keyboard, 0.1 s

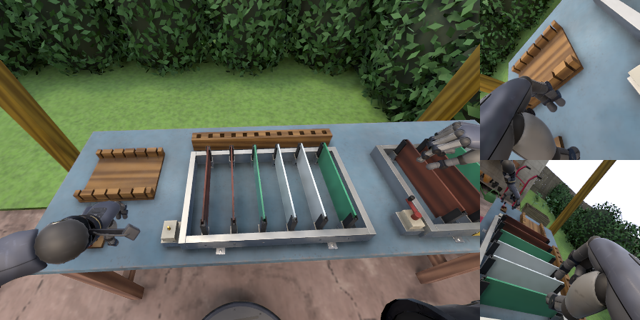R 450 384 321, -49 87 12, -84 -50 21, 10, tips 15 29 125, 15 65 125, 6 43 74, -10 41 66, -21 39 60. L -336 563 232, -15 99 -2, 13 0 -99, 60, tips 15 -9 124, 23 -84 125, 6 -84 125, -10 -41 64, -22 -40 58. Base. Camera 660, 0 76 65, 100 0 0

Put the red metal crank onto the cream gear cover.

R> x1 L> a23 f1 s3 q1 little 1 0 2
